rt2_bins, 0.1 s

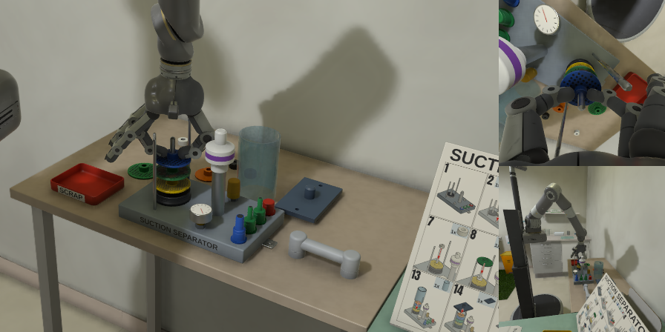R 452 -232 126, -1 3 -100, -25 97 3, 18, tips 0 -24 158, 30 116 164, 0 18 160, -30 118 163. Base. Camera -742 -644 782, 86 18 -47, 24 -97 6

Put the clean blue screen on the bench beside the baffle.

0 128 128 129 128 128 128 249 128 128 128 128 127 128 128 128 128 128 127 129 128 128 128
